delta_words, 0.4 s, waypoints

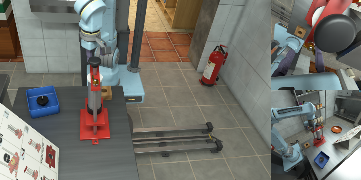R -107 510 754, 0 100 0, -59 0 -81, 58. Camera 804, 7 65 76, 99 -11 0

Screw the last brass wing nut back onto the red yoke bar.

R right 36 up 44 away 23 tipaway 0 open 1
